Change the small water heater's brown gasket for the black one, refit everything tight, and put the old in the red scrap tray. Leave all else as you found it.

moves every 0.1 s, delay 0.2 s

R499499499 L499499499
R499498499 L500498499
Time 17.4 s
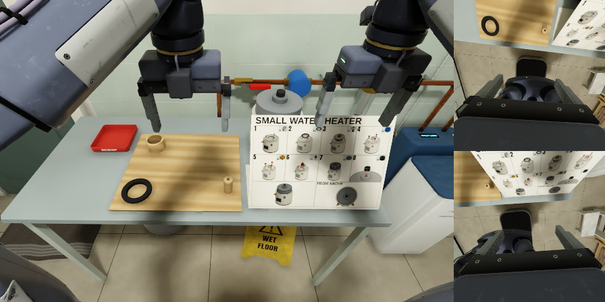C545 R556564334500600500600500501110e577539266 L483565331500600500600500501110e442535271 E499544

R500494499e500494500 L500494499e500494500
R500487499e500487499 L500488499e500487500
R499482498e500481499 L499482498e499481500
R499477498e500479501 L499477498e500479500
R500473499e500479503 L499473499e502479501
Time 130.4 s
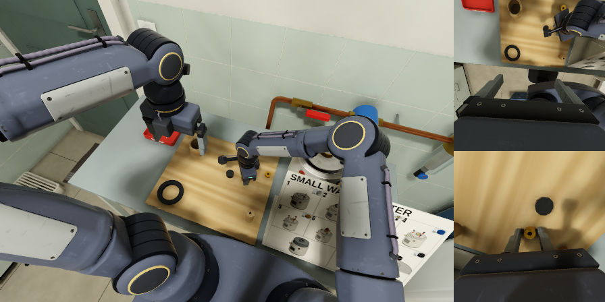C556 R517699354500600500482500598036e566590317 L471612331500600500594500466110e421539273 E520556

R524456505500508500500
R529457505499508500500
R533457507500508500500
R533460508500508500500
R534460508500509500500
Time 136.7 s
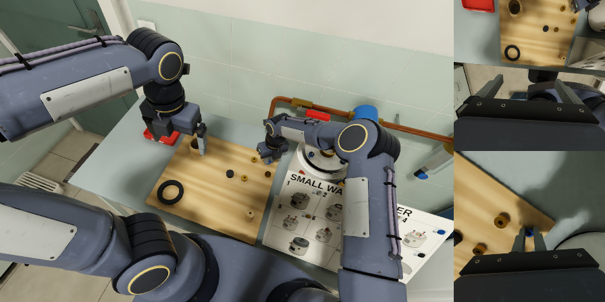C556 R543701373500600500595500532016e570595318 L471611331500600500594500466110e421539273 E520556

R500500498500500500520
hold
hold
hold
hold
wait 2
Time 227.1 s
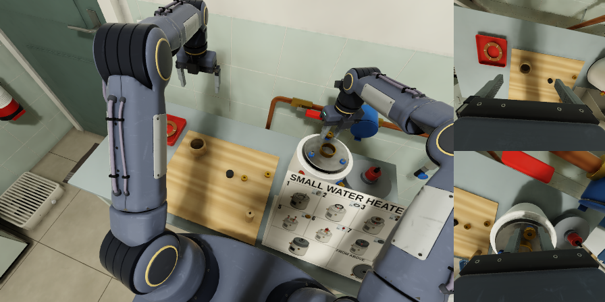C556 R588656373500600500595500530036e595573298 L477629403500600500596500473110e465552328 E520556

R500499499500444500500
R500499498500444500500
R500499498500443500500e509511499
R500499499500444500500
R500500499500444500500
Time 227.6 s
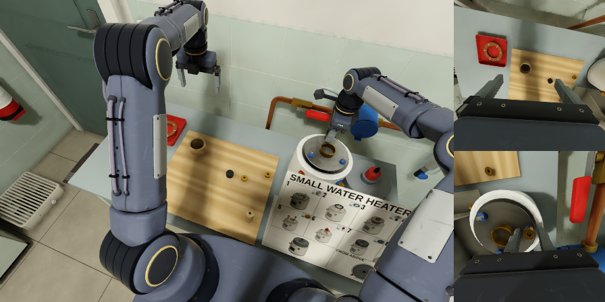C556 R588656372500600500529500596036e598576297 L477630403500600500596500473110e465552328 E520556

R499500499501444500500
R499500499500443500500
R500499499500447500475
R500499499500467500500
hold
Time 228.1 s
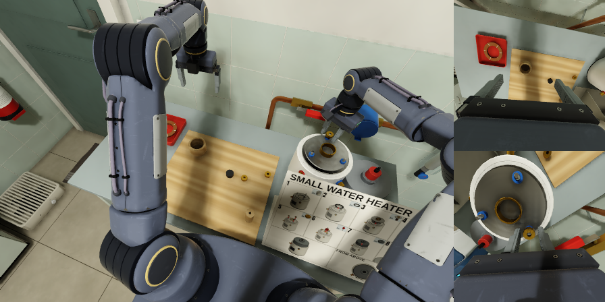C556 R588656372500600500424500564036e603580297 L477629403500600500596500473110e465552328 E520556

hold
R500499499500500500500
hold
hold
hold
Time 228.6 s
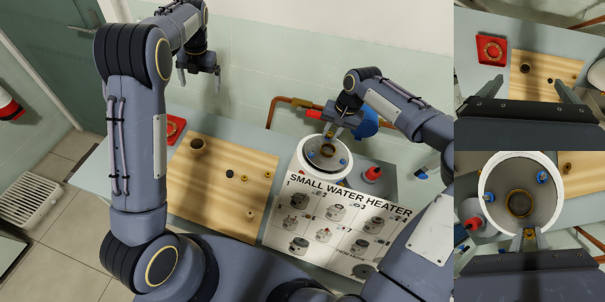C556 R588656372500600500412500548023e603581297 L477629403500600500596500473110e465552328 E520556

R499499499500524500500e499501501
R499499499501547500500
R499499499501556500500
R499499499500556500500
R499499499500557500500
R499499499500556500500e494496502
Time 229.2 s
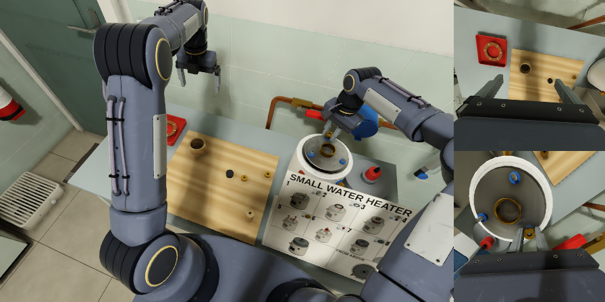C556 R588656372500600500462500592023e601578297 L477629403500600500596500473110e464552328 E520556

R499499499500557500500
R499499499500558500500
R499499499500557500500
R499499499500556500500
R499499499500556500500
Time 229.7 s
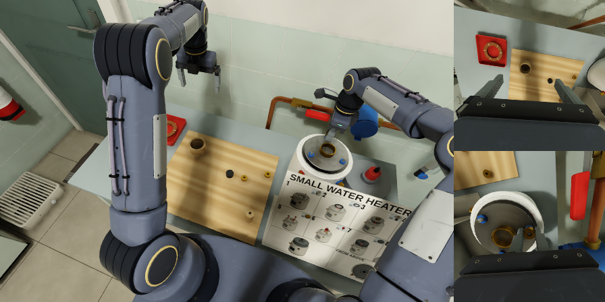C556 R588656372500600500554500584023e598575298 L477629404500600500596500473110e464552328 E520556

R499499499500557500500e492497503
R499499499500557500500
R500499499500557500500
R500499499500557500500
R500499499500557500500
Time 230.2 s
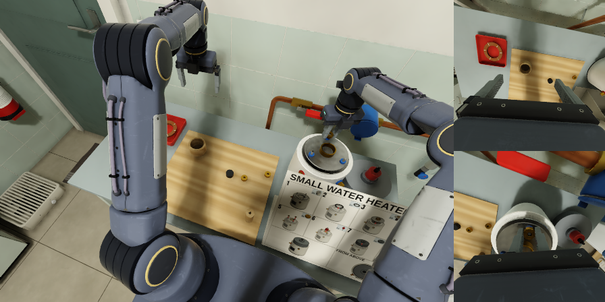C556 R588656372500600500600500494023e593571298 L477629403500600500596500473110e464552328 E520556

R499499499500556499500
R499499499500557499500e490497504
R499499499500557500500
R500499499500556500500
R500499499500556500500
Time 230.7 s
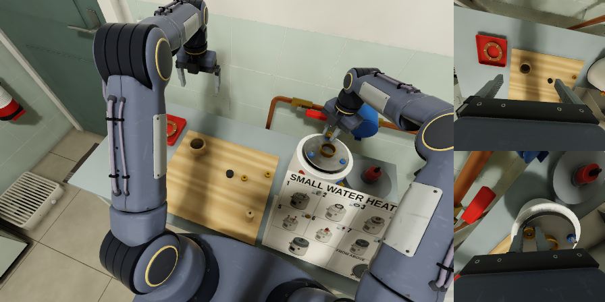C556 R588656372500600500532500405023e586568299 L477629404500600500596500473110e465552328 E520556

R500499499500552500514
R500499499500533500513
R500499499500512500500
hold
hold
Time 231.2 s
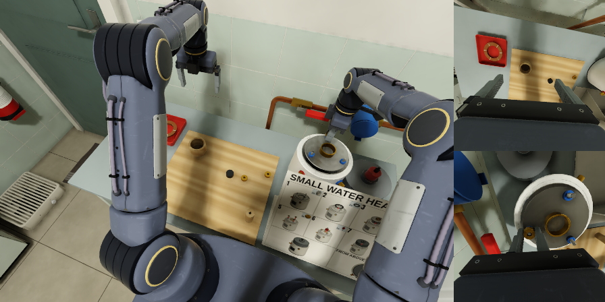C556 R588656372500600500452500412024e581566301 L477629403500600500596500473110e465552328 E520556

hold
R500499499500496500500
R500499499500476500500
R500500499500455500500
R500500498500445500500
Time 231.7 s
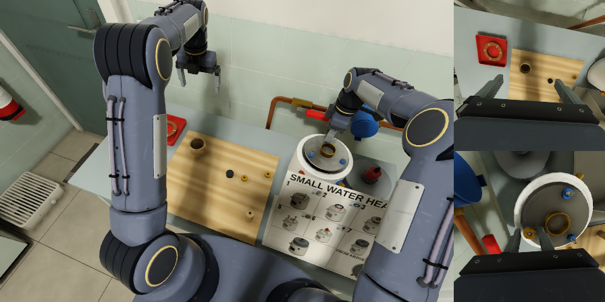C556 R588656372500600500454500411036e581566301 L477629403500600500596500473110e465552328 E520556

R500499498500443500500e514507498
R500499499500443500500
R500499499500442500500
R500500499500443500500
R500500499500444500500
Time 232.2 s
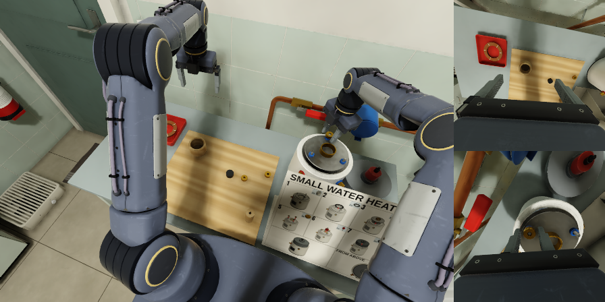C556 R588656372500600500547500412036e587568299 L477629403500600500596500473110e465552328 E520556

R500499499500444500500
R500499499500443500500
R500499499500443500500e512510499
R500499499500444500500
R500499498500443500500
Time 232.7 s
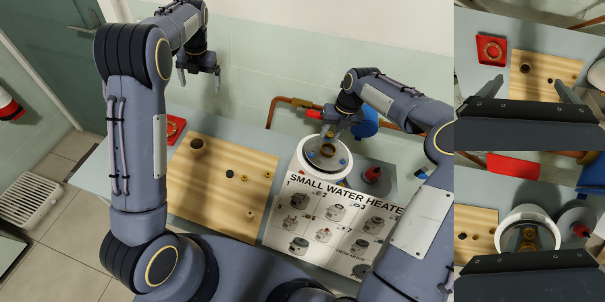C556 R588656372500600500600500500036e593571298 L477629403500600500596500473110e465552328 E520556

R499499499500443500500
R500500499500444500500
R500500499500444500500
R500499498500443500500e510511500
R500499499500443500500
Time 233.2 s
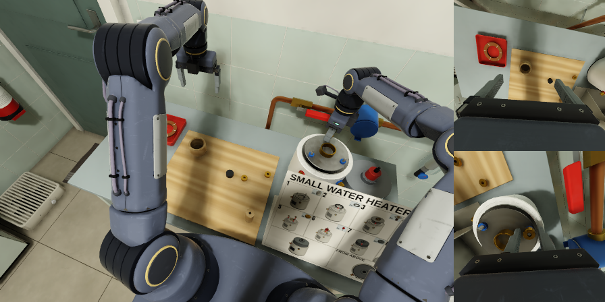C556 R588656373500600500549500587036e598575298 L477629403500600500596500473110e465552328 E520556

R500500499500443500500
R499500499500444500500
R500499499500443500500
R500499499500448500475
R500499499500467500500
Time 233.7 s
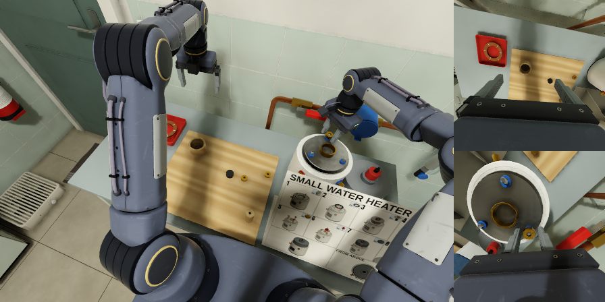C556 R588657372500600500446500584036e602580297 L477629403500600500596500473110e465552328 E520556

R499499499500488501500
hold
R500500499501500500500
hold
hold
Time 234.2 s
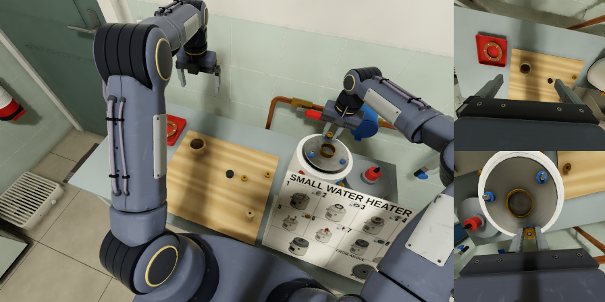C556 R588656372500600500412500548023e603581297 L477629403500600500596500473110e464552328 E520556

hold
R499500499500524500500e499501501
R499500499500548500500
R499500499500556500500
R499500499500556500500
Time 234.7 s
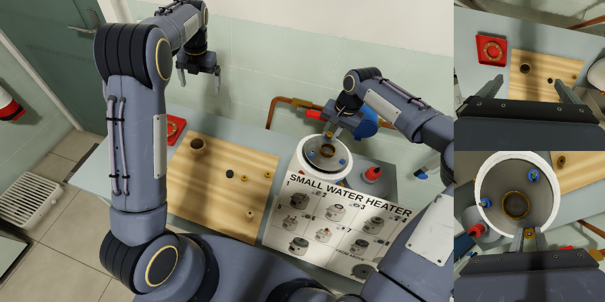C556 R588657373500600500434500575023e603580297 L477629404500600500596500473110e465552328 E520556

R499500499500556500500
R499500499500556500500e493496502
R499500499500556500500
R499500499500557500500
R499500499500558500500
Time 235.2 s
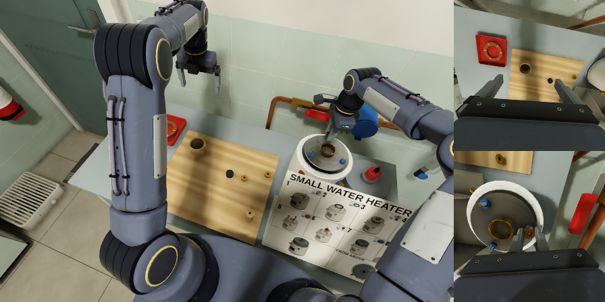C556 R588656372500600500523500597023e600577297 L477629404500600500596500473110e465552328 E520556

R499500500500556500500
R499500500500556500500e492497503
R499500500500556500500
R499500500500557500500
R499500500500556500500
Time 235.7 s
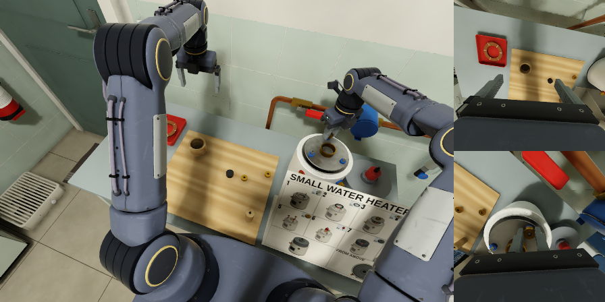C556 R588656372500600500597500525023e595573298 L477629404500600500596500473110e465552328 E520556

R500500500500556500500
R500500500500557500500
R500500500500556500500e491497503
R500500500500556500500
R500500500500556500500
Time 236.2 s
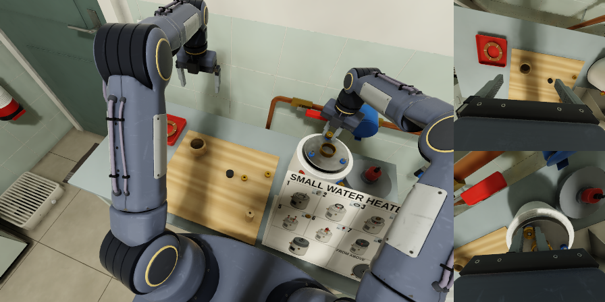C556 R588656372500600500568500427023e589569299 L477629404500600500596500473110e465552328 E520556

R500500499500556500500
R500500499500556500500
R500500499500553500515e490499504
R500500499500532499513
R500500499500512500500
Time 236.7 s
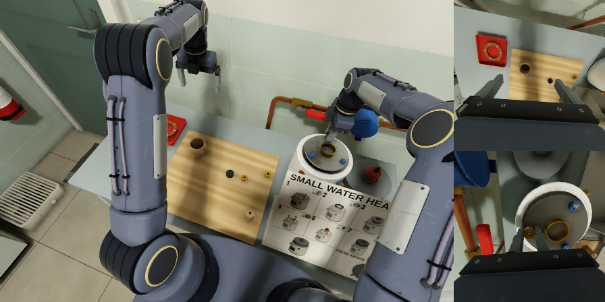C556 R588656372499600500462500408023e582566300 L477629404500600500596500473110e465552328 E520556

hold
hold
hold
R500499499500496499500
R500499499500476499500
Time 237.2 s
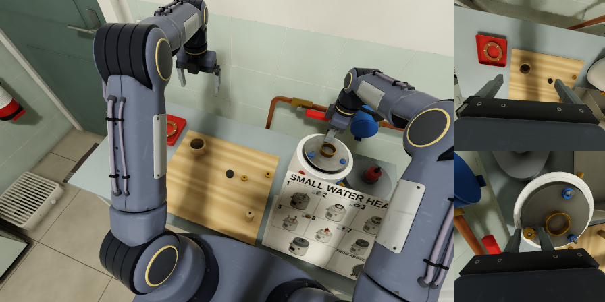C556 R588657372499600500452500412036e582566300 L477629403500600500596500473110e465552328 E520556

R500499499500455500500
R500499498500446500500
R500499499500444500500
R500499499500442500500
R500500499500443500500e515509499
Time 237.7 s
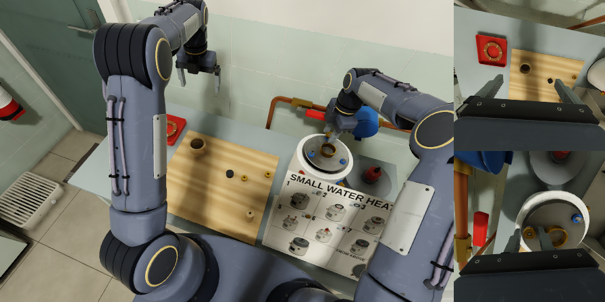C556 R588656372500600500517500401036e584567300 L477629403500600500596500473110e465552328 E520556

R500500498500443500500
R500499498500443500500
R500499499500443500500
R500500499500443500500
R500500499500444500500
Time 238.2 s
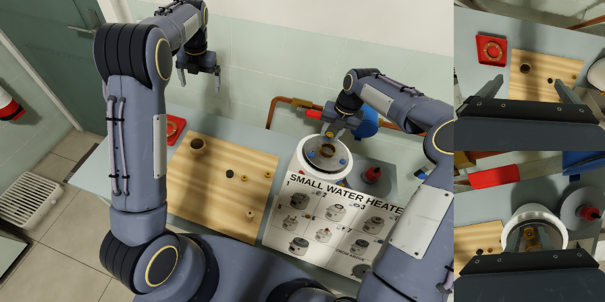C556 R588656372500600500595500468036e591570298 L477629403500600500596500473110e465552328 E520556

R499499499500443500500
R500499499500442500500
R500499499500443500500e510511500
R500499499500444500500
R500499499500443500500
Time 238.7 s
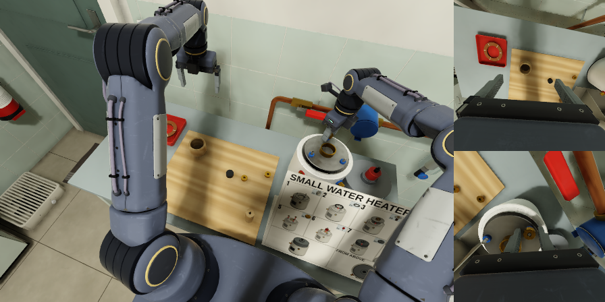C556 R588657372500600500566500575036e597575298 L477629403500600500596500473110e465552328 E520556

R500499499500444500500
R500500499501444500500
R500500498501443500500
R499499498500443500500e507511501
R499499499500444500500
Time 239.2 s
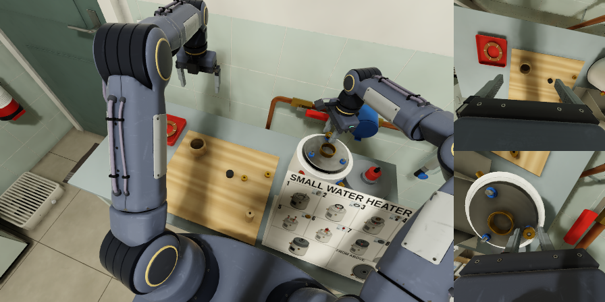C556 R588657372500600500476500597036e600578297 L477629403500600500596500473110e465552328 E520556

R500500499500447500475
R500499499500467500500
R500499499501489500500
hold
R499500499500500500500
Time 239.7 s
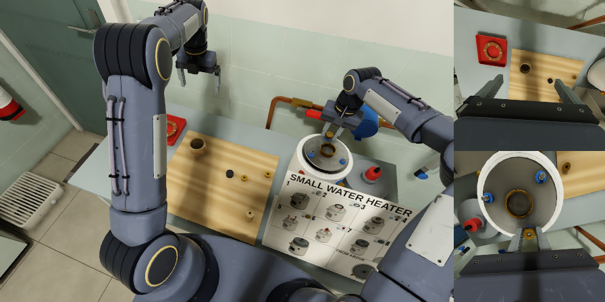C556 R588656372500600500412500548024e603582297 L477629403500600500596500473110e465552328 E520556

hold
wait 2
R499500499500524500500
R499500499500548500500e496497502
R499500499500556500500
R499500499500556500500
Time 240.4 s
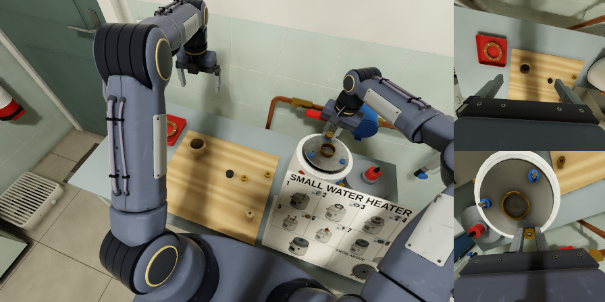C556 R588657372500600500427500568023e603581297 L477629404500600500596500473110e465552328 E520556

R499500499500557500500
R499500499500557500500
R499500499500557500500e493496503
R499500499500557500500
R499500499500557500500
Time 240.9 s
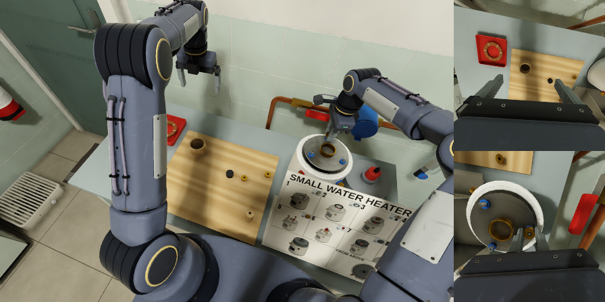C556 R588657372500600500523500597023e599577297 L477629404500600500596500473110e465552328 E520556

R499500499500557500500
R499500499500556500500
R499500499500557500500
R499500499500557500500e492498503
R499500499500557500500
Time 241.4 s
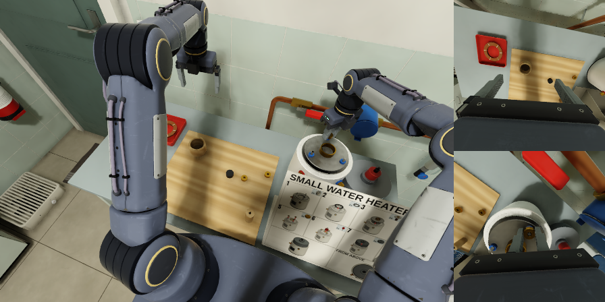C556 R588657372500600500597500526023e595573298 L477629404500600500596500473110e465552328 E520556

R500500499500557500500
R500500499500556500500
R500500499500556500500
R499500499500556500500
R499500499500557500500
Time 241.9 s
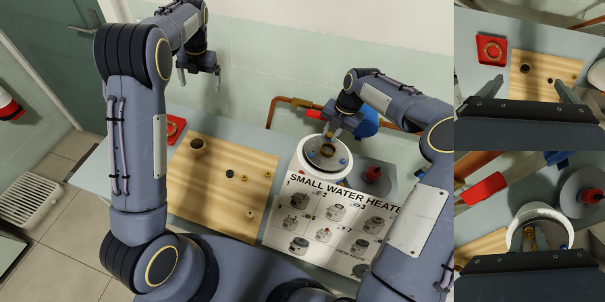C556 R588656372500600500569500428023e590569299 L477629404500600500596500473110e465552328 E520556

R500500499500558500500e490498504
R500500499500556500500
R500500499500553500500
R500500499500532500500
R500500499500511500500
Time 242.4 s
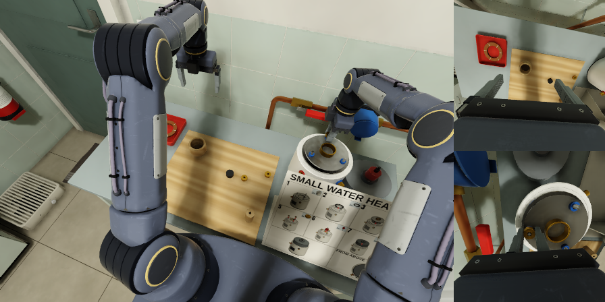C556 R588657372500600500469500405023e584567300 L477629404500600500596500473110e465552328 E520556

R500499499500502500500
hold
R500499499500500500515
R500499499500500500513
hold
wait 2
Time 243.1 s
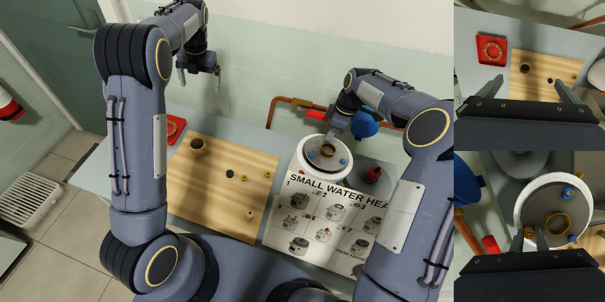C556 R588657372500600500452500412023e582566300 L477629404500600500596500473110e465552328 E520556

hold
R500498499
R500490499
R498481498500499500500
R493475497500493500500
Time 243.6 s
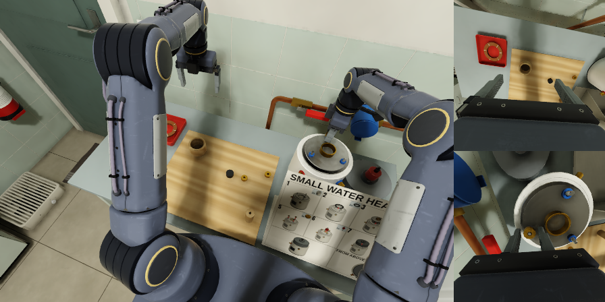C556 R588656372500600500452500412036e581566300 L477629403500600500596500473110e465552328 E520556

R485475494500486500500
R471483490500479500500
R458492487500475500500
R452503485500473500500e492491495
R453512485500473500500
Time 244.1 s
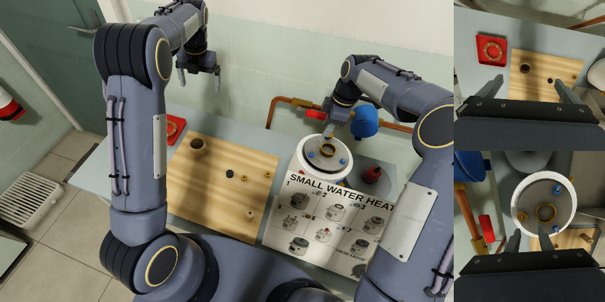C556 R576645369500600500480500402036e578558295 L477629403500600500596500473110e465552328 E520556

R456521485500473500500
R459529486500473500500
R462535487500472500500
R467538489500472500500
R471542490500472501500
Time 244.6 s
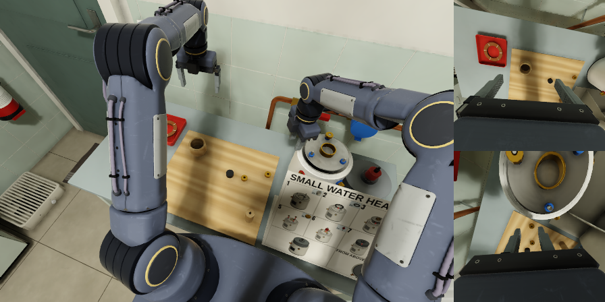C556 R555656363500600500526500403036e574558296 L477629404500600500596500473110e465552328 E520556

R476545492500472501500
R482547493500473500500
R488547495500475500500e498531520
R494540497500481500500e501529517
R498528499501490500500
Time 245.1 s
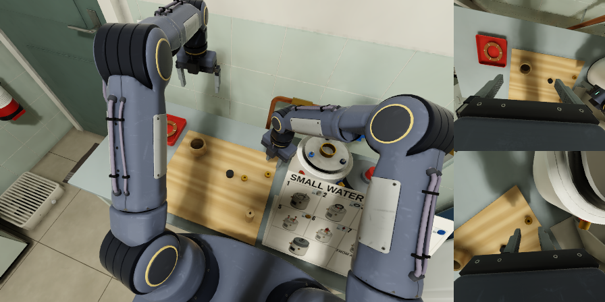C556 R541681358500600499571499430036e569568306 L477629404500600500596500473110e465552328 E520556

R499514499501496501500
hold
R501499499
hold
hold
